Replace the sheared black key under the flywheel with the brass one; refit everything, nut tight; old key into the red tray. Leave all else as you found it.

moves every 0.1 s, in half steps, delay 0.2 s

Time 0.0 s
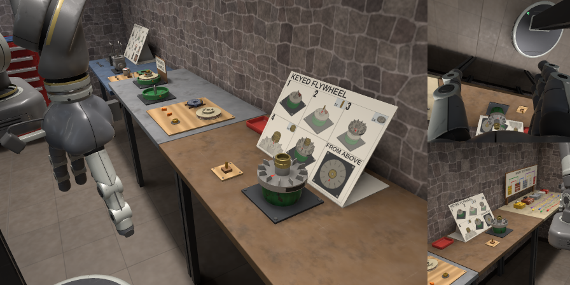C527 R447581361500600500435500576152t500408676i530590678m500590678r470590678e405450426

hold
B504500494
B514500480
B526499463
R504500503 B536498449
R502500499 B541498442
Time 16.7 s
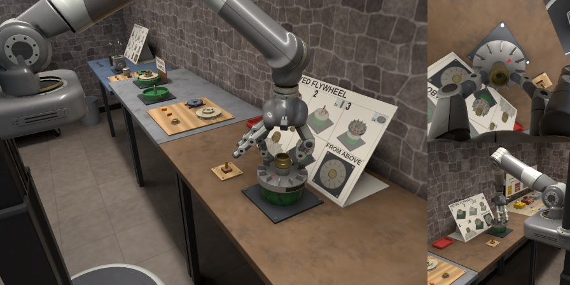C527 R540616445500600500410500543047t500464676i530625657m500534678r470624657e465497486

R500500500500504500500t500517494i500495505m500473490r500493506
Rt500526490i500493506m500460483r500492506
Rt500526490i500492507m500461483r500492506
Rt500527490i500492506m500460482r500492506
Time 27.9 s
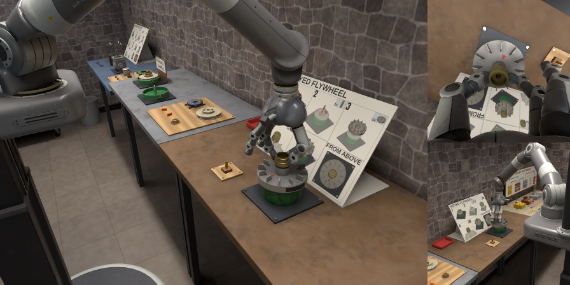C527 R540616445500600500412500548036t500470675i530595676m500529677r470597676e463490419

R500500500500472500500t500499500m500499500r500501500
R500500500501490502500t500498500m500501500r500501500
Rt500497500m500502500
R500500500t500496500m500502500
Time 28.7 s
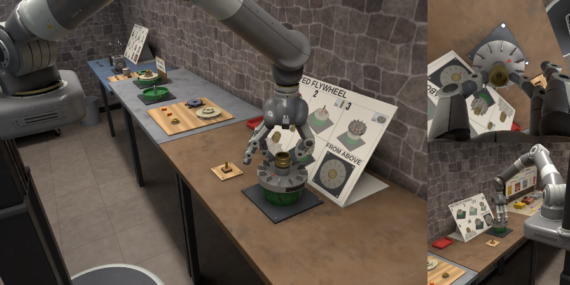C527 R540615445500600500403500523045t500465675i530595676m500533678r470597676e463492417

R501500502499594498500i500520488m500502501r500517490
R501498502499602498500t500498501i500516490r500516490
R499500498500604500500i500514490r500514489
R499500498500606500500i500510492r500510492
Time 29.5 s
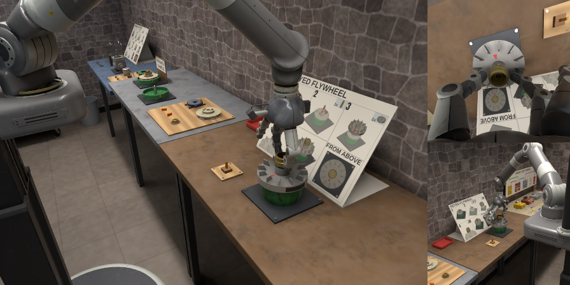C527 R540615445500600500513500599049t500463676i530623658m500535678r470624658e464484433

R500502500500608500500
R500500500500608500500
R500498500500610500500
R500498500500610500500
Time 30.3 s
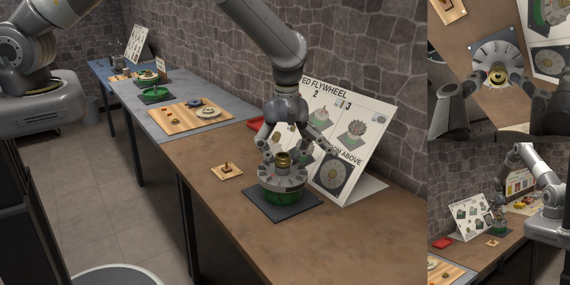C527 R540615445500600500596500471049t500463676i530625657m500535678r470624657e465482450

R498500501500614500500
R498500501500616500500
R499500498500614500500
R499500498500612500500
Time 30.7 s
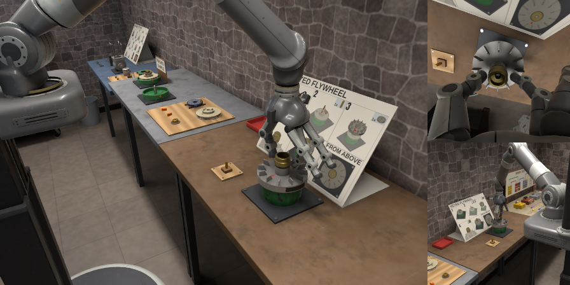C527 R540615445500600500537500407049t500463676i530625657m500535678r470625657e465484460

R500500500498614501500
R500500500498614501500
R499500503499614498500
R498500501499614498500e498516542
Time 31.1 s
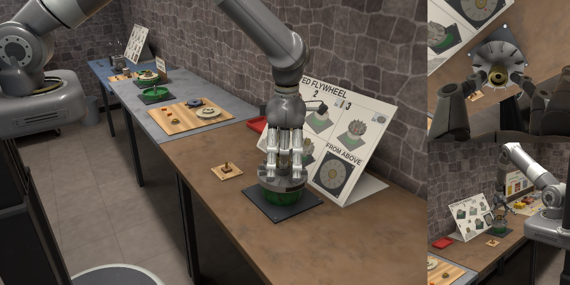C527 R540615445499600500451500413049t500463676i530625657m500535678r470625657e465487470

R500500500500616500500
R500502500498616501500
R500502500498614501500
R498500501500600500500
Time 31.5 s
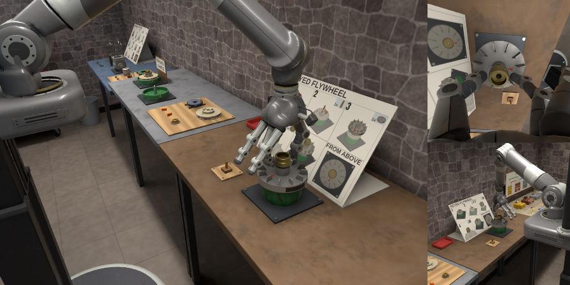C527 R540615445500600500404500473049t500463676i530625657m500535678r470625657e465492480

R500500500500582500500t500501500m500499500
R500500500500554500500t500510500m500490500
R500500500500526500500t500504499m500494499
R499500498500508500500t500513497i500495504m500481495r500495504
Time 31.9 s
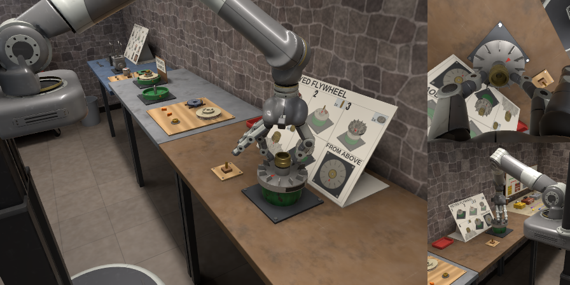C527 R540615445500600500411500546045t500464676i530625657m500533678r470625657e465497487

Rt500520492i500493506m500468487r500493506
Rt500527490i500493506m500460482r500493506
Ri500492506r500492506
R500500500500500500500t500526491i500492506m500459482r500492506
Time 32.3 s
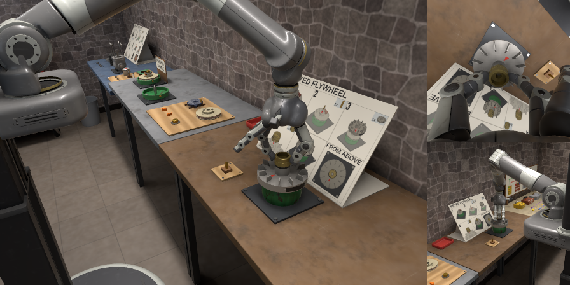C527 R540615445500600500413500549036t500469675i530619662m500529677r470619662e465497487

Ri500492506r500492506
R500498500500488500500i500492505r500492505
R499500498500446500500i500492505r500492505
R499500498500404500500i500492505r500492505
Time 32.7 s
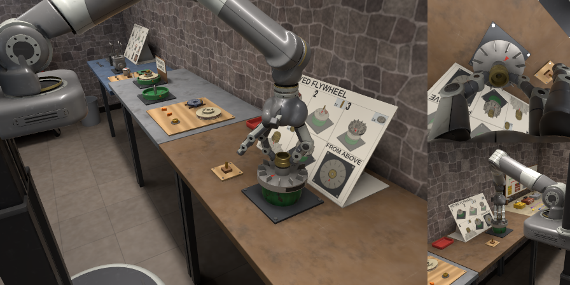C527 R540615445500600500412500548036t500470675i530611668m500529677r470611668e465497487

R499500498500386500500i500492504r500492504
R501500497500384500500
R501500497500384500500e501470449
R501498497500386500500i500496502r500496502
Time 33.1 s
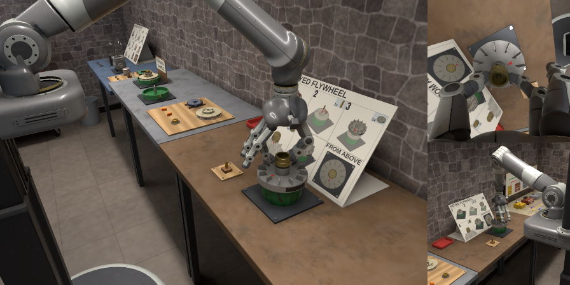C527 R540615445500600500406500467036t500470675i530599674m500529677r470599674e465491479

R501498497500386500500
R502500499500384500500
R503500498500384500500
R503500498500386500500
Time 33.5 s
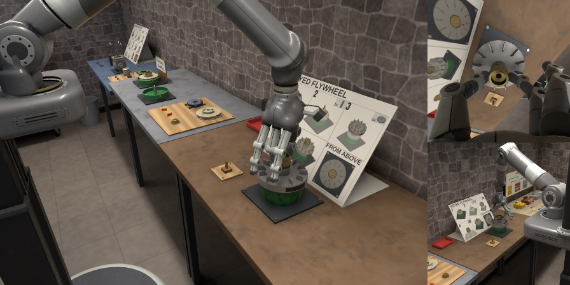C527 R540615445500600500456500410036t500470675i530596676m500529677r470596676e465485468

R503500498500384500500
R504500500500384500500
R503500501500384500500
R503500501500386500500
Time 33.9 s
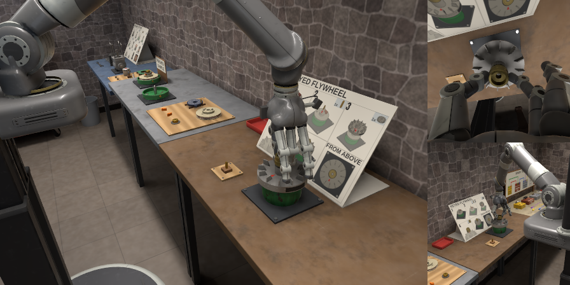C527 R540615445500600500543500410036t500469675i530595676m500528677r470595676e465483458

R503500501500386500500
R503500501500384500500
R503500501502386499500
R503500501502386499500
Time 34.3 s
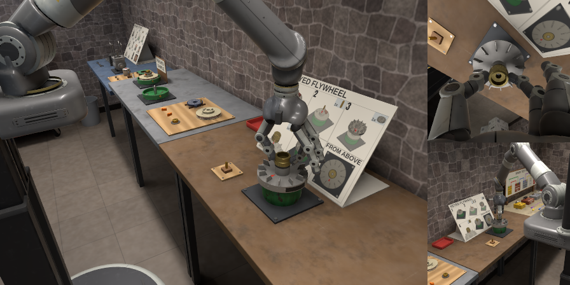C527 R540615445500600500597500477036t500469675i530595676m500528677r470595676e465482449

R501500502500386500500
R501500502500390500500
R501500502500392500500
R501500502500392500500
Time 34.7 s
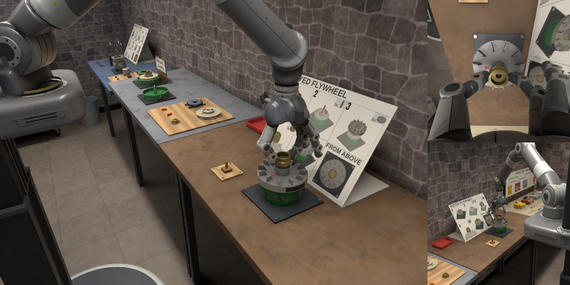C527 R540615445500600500573500569036t500469675i530595676m500528677r470595676e464483440

R501500502500392500500
R500500500502394499500e496510456
R500500500502396499500
R500500500500396500500
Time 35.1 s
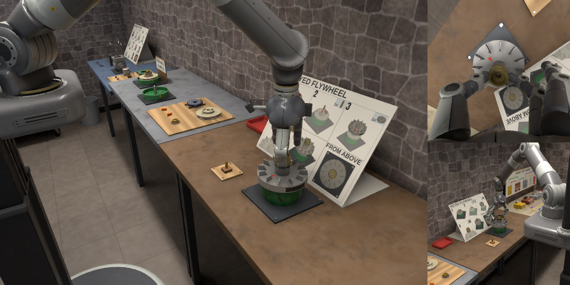C527 R540615445500600499508501600036t500469675i530595676m500528677r470595676e464484432

R500500500500394500500
R498500501501396502500e499518457
R498500501501402502500e496530440
R502500499500416500500e497528449
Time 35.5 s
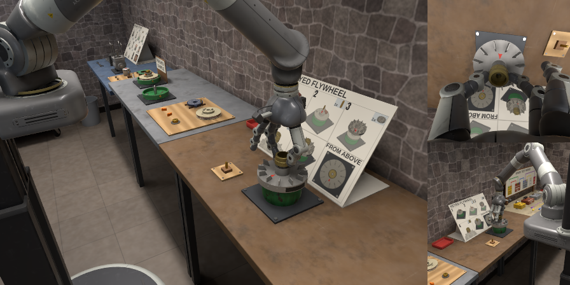C527 R540615445500600500433500574036t500469675i530595676m500528678r470595676e463487424

R502500499500438500500
R500500500500466500500
R500498500500486500500
R500494500
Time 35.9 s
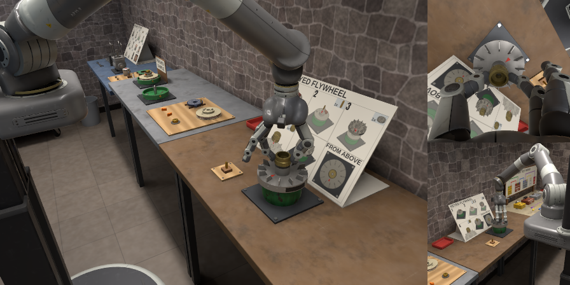C527 R540615445500600500403500524036t500470675i530595676m500528678r470595676e463491417

R500488500
R500482500
R500482500
R500482500
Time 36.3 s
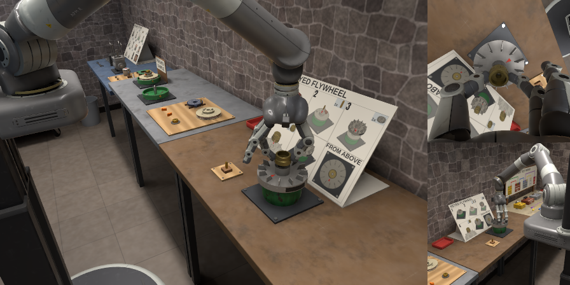C527 R540613445500600500403500523036t500469675i530595676m500528678r470595676e462490417

R500484500
hold
hold
hold
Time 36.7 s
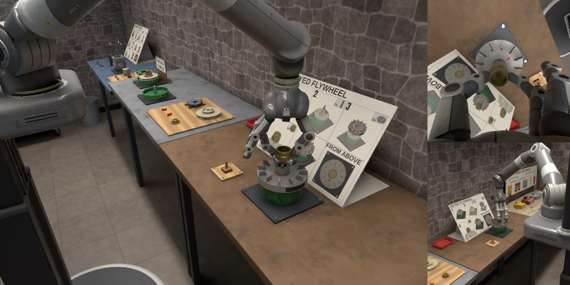C527 R540610445500600500403500523036t500469675i530595676m500528678r470595676e461488417

R494500481500504500500
R485500458500510500500
R477502426500516500500
R468506401500520500500
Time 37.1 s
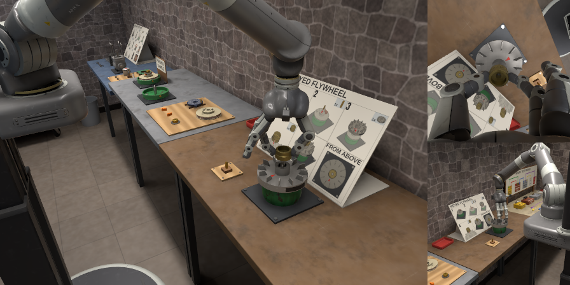C527 R539610442500600500403500525036t500469675i530595676m500528678r470595676e460487415

R464508387500524500500
R464512387500524500500e463500443
R470536409500518500500e479518450
R480564436500514500500
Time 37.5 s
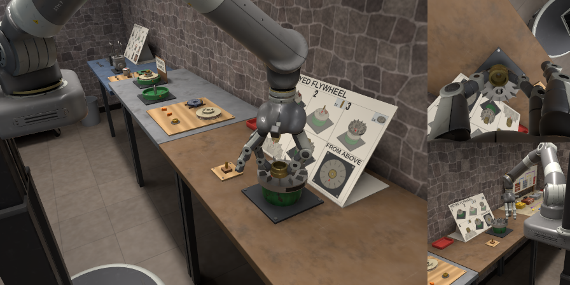C527 R532612420500600500409500541036t500469675i530595676m500528678r470595676e452485404

R490592466
R499610489
R500604500
R499582503
